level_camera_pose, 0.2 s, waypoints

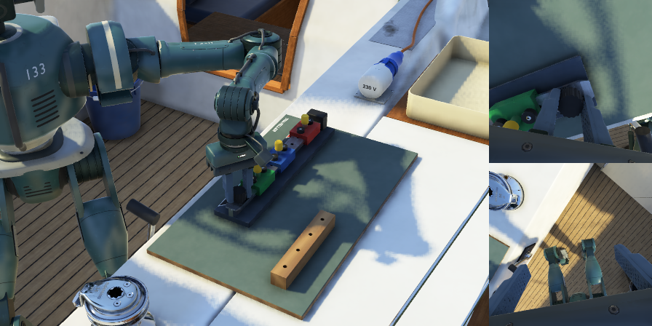R -461 612 894, 0 100 0, -96 0 -29, 110. L -36 892 1125, 0 100 0, -91 0 -41, 28. Base. Camera 956, -2 59 81, 100 3 0
R385653473500600500404500471110 L491723531500600500409500459028 B500500500

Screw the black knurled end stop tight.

L491723531500600499401500512019
